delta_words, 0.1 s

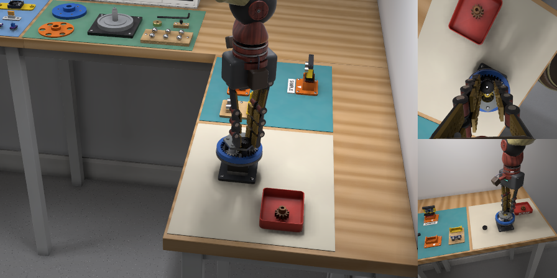R 84 745 1130, 0 100 0, -92 0 -39, 22. Camera 849, 1 56 83, 100 -2 0

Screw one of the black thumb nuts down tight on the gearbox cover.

R right 0 cw 32 close 6
